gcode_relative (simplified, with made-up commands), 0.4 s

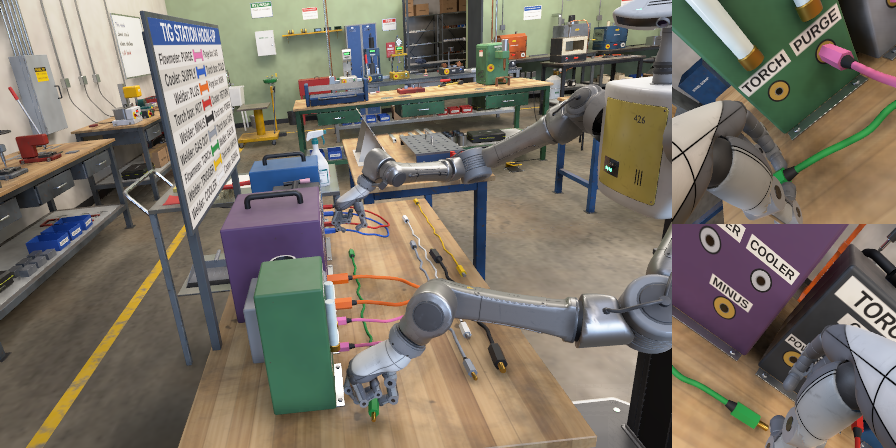R 774 -341 85, -1 -1 -100, 100 2 -1, 16, tips 16 28 122, 17 73 123, 6 47 80, -11 44 71. L 788 365 21, 0 0 -100, -100 8 0, 4, tips 17 -37 122, 19 -65 122, 7 -49 68, -11 -46 60. Base. Camera 831 1062 650, -1 -93 -36, -99 4 -9

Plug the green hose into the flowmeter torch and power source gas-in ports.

T1 G91 G1 X3.4 Y16.9 Z-49.2 A0.4 B-0.3 C-0.5 S15.0
T1 M100 (thumb) 0.5 1.0 0.5
T1 M100 (index) 0.3 -0.4 0.3
T1 M100 (middle) -0.4 0.9 0.0
T2 G91 G1 X0.0 Y0.0 Z0.0 A0.0 B0.0 C0.0 S0.0
T2 M100 (index) -0.7 -0.4 1.5
